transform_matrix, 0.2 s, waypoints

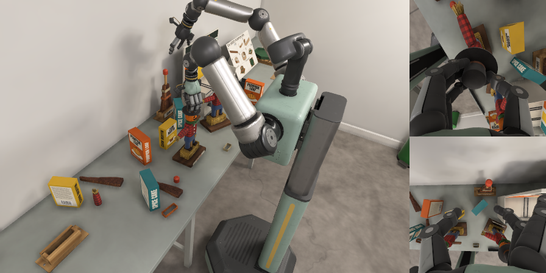R 713 -226 484, 42 3 -91, 4 -100 -2, 62, tips 0 -41 145, 23 102 129, 0 39 147, -23 102 129. L 485 -13 321, -3 0 -100, 90 -44 -3, 39, tips 0 23 143, 23 -23 146, 0 -34 147, -23 -16 144. Base. Camera -85 1009 1095, 33 -70 -63, -88 -47 6
right matrix: 0.907 0.038 0.419 0.713 0.027 -0.999 0.033 -0.226 0.420 -0.018 -0.907 0.484; gripper: 0.062; thumb: 0.000 -0.041 0.145; index: 0.023 0.102 0.129; middle: 0.000 0.039 0.147; ring: -0.023 0.102 0.129
left matrix: 0.440 0.897 -0.033 0.485 0.898 -0.440 0.002 -0.013 -0.013 -0.031 -0.999 0.321; gripper: 0.039; thumb: 0.000 0.023 0.143; index: 0.023 -0.023 0.146; middle: 0.000 -0.034 0.147; ring: -0.023 -0.016 0.144
base: 0.000 0.000 0.000

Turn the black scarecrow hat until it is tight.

right matrix: 0.907 0.038 0.419 0.713 0.028 -0.999 0.031 -0.225 0.420 -0.016 -0.907 0.484; gripper: 0.063; thumb: 0.000 -0.042 0.145; ring: -0.023 0.102 0.130
left matrix: 0.441 0.897 -0.033 0.485 0.897 -0.442 0.001 -0.013 -0.013 -0.030 -0.999 0.323; gripper: 0.062; thumb: 0.000 0.038 0.144; index: 0.023 -0.038 0.146; middle: 0.000 -0.042 0.147; ring: -0.023 -0.039 0.146
base: -0.001 0.000 0.000
